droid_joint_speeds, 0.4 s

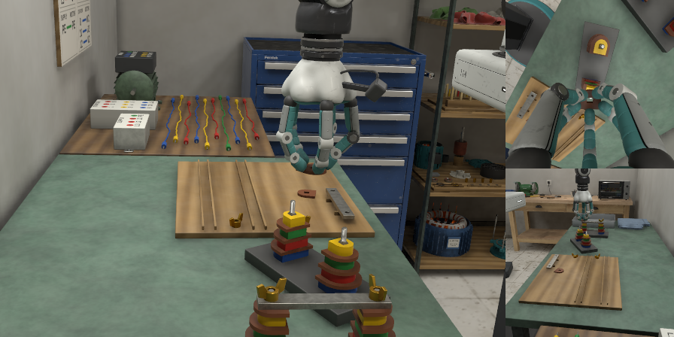R joints -25 27 114 2 39 38, 495 215 189, 0 3 -100, 97 -25 -1, 25, tips 0 -18 145, 20 -7 146, 14 18 146, -12 17 146, -21 -8 146. Torso joints 763. Base. Camera 671 1071 451, -9 -95 -31, -100 9 4

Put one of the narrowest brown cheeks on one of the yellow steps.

[-0.40, 0.05, -0.09, -0.08, 0.03, 0.79, 0.93, 0.000, 0.000, 0.000, 0.000, 0.000, 0.000, 0.000, 0.000, 0.000, 0.000, 0.000, 0.000, 0.000, 0.000, 0.000, 0.000, 0.000, 0.000, 0.000]
